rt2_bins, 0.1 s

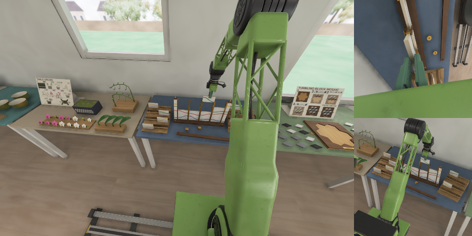R 860 28 1030, 1 1 -100, -100 0 -1, 10. Base. Camera 21 204 1588, 71 8 -70, 11 -99 0

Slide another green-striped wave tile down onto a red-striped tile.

0 128 128 115 128 128 128 239 128 128 128
